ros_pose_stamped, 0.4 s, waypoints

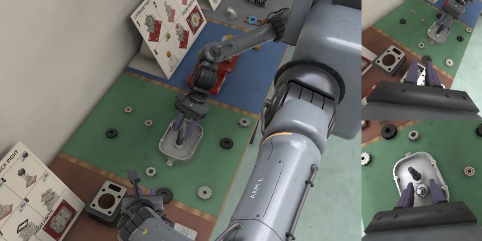R 365 7 44, 13 55 -83, 97 -22 0, 41. L 327 337 182, 30 -64 -71, -90 -43 0, 22. Base. Camera 69 711 1068, 25 -57 -78, -91 -42 1
right_pose: {position: {x: 0.3646, y: 0.0071, z: 0.0441}, orientation: {x: -0.747, y: -0.596, z: -0.230, w: 0.183}}
right_gripper: {position: 0.0408}
left_pose: {position: {x: 0.3266, y: 0.3374, z: 0.1818}, orientation: {x: 0.780, y: -0.494, z: 0.323, w: 0.206}}
left_gripper: {position: 0.0216}
base: {forward: 0.0000, left: 0.0000, turn_left: 0.000}

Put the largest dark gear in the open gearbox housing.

right_pose: {position: {x: 0.3638, y: 0.0090, z: 0.0702}, orientation: {x: -0.747, y: -0.596, z: -0.230, w: 0.182}}
left_pose: {position: {x: 0.3266, y: 0.3373, z: 0.1818}, orientation: {x: 0.780, y: -0.494, z: 0.323, w: 0.206}}
